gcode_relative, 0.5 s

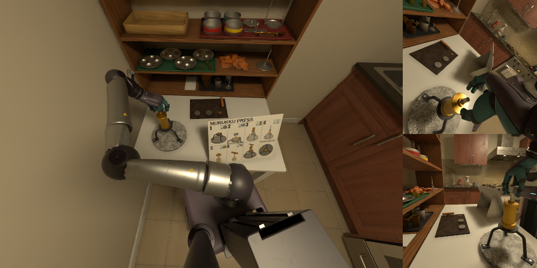R 543 199 281, 0 0 -100, -21 -98 0, 46, tips 15 17 124, 24 78 126, 6 78 125, -10 40 66, -21 39 59. Base. Camera 7 135 835, 49 -16 -85, -31 -95 0

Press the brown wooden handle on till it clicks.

G91 G1 X31.6 Y-89.0 Z2.0 A-0.2 B0.1 C3.5 S41.7
M100 (thumb) -0.8 -5.1 1.2
M100 (index) 0.6 -1.3 0.4
M100 (middle) 0.0 -1.4 1.0
M100 (ring) 0.0 -0.1 1.6
M100 (little) -0.3 0.0 1.3
